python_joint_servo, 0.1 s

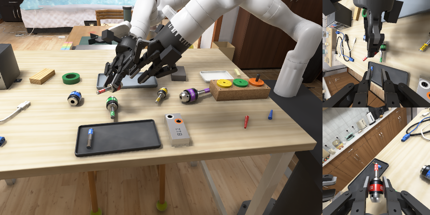R joints -1 65 -25 48 -47 48 64, 813 18 103, 30 84 -45, 75 -50 -44, 29. L joints 24 35 -6 78 35 33 27, 733 66 152, 65 -6 -76, -75 -22 -63, 22. Camera 708 609 413, -5 -83 -56, -100 3 5
right.servo_j([-0.018, 1.139, -0.438, 0.840, -0.824, 0.841, 1.113])
right.gripper.move(0.029)
left.servo_j([0.412, 0.619, -0.112, 1.355, 0.605, 0.574, 0.479])
left.gripper.move(0.022)

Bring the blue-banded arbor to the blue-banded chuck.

right.servo_j([0.067, 1.096, -0.387, 0.887, -0.785, 0.605, 1.240])
right.gripper.move(0.000)
left.servo_j([0.362, 0.636, -0.117, 1.304, 0.448, 0.598, 0.305])
